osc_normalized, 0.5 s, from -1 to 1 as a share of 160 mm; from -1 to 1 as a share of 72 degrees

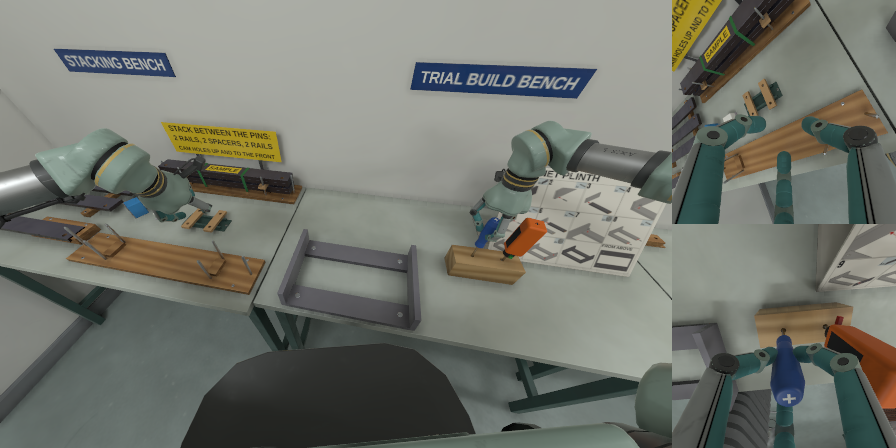R 490 -443 179, -2 -5 -100, -75 -66 5, 21, tips 0 -16 145, 17 10 145, -17 11 145. L 565 330 249, 54 8 -84, -22 -95 -23, 48, tips 0 31 146, 28 -16 147, -28 -16 146. Base. Camera 107 -6 623, 70 -5 -71, -7 -100 0

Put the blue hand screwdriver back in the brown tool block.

[-0.001, -0.002, -0.098, 0.000, 0.000, 0.000, 0.91, 0.000, -0.009, 0.004, 0.018, 0.001, 0.009, -0.015, 0.005, 0.012, 0.000, 0.000, 0.000, 0.000, 0.000, 0.000, 0.34, 0.000, 0.000, 0.000, 0.000, 0.000, 0.000, 0.000, 0.000, 0.000, 0.000, 0.000, 0.000]
